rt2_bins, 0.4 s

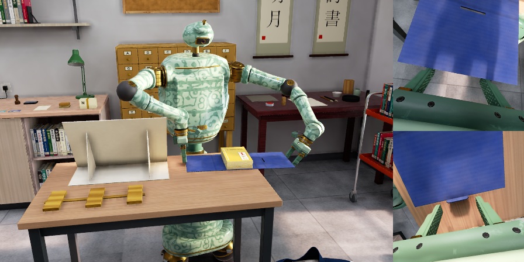R 308 -156 38, 2 7 -100, 96 -27 0, 68. L 452 370 -12, -16 -55 -82, -96 27 1, 91. Base. Camera 1808 -616 672, -90 32 -30, 34 94 -1

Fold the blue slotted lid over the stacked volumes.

0 128 128 127 128 128 128 97 128 128 128 128 128 128 44 128 128 128
